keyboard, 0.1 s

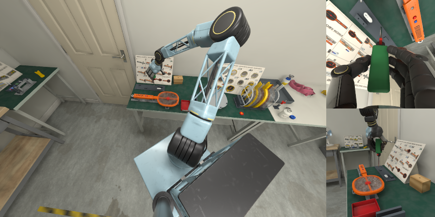R -100 671 867, -33 89 32, -71 -1 -70, 36, tips 0 -32 175, 30 23 178, 0 27 178, -30 22 178. Camera 912, 0 82 57, 100 0 0

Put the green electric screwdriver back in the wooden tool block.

> d19 r1 w10 e3 x15
